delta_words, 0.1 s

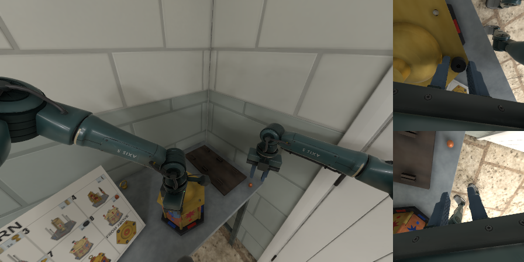R 251 455 378, 0 100 0, 91 0 -42, 31. L -60 461 251, -1 100 0, -13 0 -99, 30. Base. Camera 618, 0 53 85, 100 0 0

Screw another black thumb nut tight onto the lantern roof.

R right 0 L right 0 cw 6 B500500500
